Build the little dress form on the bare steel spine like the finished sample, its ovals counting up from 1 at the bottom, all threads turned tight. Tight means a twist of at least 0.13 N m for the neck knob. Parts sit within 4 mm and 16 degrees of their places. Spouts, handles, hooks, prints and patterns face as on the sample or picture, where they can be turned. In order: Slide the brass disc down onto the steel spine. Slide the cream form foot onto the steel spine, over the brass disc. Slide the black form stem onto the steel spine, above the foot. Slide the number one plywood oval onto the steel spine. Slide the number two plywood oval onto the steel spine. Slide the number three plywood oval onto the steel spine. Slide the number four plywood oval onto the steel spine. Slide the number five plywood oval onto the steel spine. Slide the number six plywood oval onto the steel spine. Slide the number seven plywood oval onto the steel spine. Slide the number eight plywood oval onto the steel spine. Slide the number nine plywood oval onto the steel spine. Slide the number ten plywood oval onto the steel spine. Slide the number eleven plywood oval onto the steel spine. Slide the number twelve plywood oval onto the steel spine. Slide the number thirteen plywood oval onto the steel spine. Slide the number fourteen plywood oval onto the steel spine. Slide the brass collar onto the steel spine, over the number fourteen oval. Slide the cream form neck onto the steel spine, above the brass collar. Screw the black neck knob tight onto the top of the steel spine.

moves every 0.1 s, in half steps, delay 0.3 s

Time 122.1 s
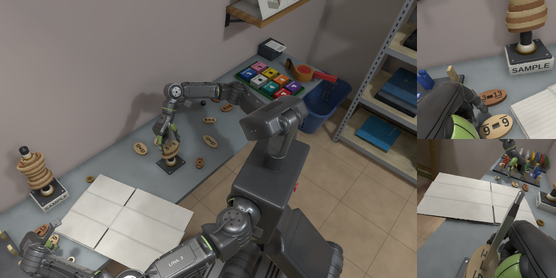C548 R478752466527593475432500427050t515503625i515592626m506545562r490543556l478542551e548725522 L382771368515593534591500458034t515487624i515420626m507457574r490460566l479461559e467721315

R502500501t500504500i500494500
R500500503t500501500i500500501
Rt500498500i500502500
R499498504t500496500i500504500
R489490514t500493500i500506500m500499503r500499502l500499501
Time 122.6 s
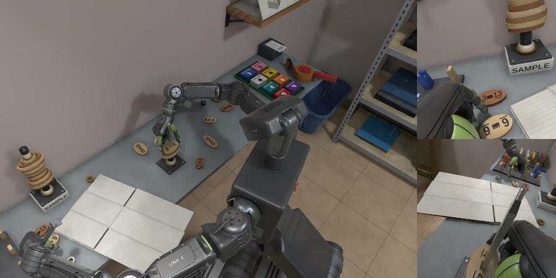C548 R478752467527593475432500427051t515503625i515593626m506545562r490543556l478542551e548725522 L382771368515593534591500458034t515487624i515420626m507457574r490460566l479461559e467721315

R478484531499504502500t500493500i500506500m500499506r500500504l500500503
R485488557499518502500i500503500m500500507r500499505l500499503
R503496582500532500500t500505499i500494500m500500509r500498508l501498508
R531506592500546500500t500510499i500490500l501498506
R554514590500556500500t500509499i500490499e618496544
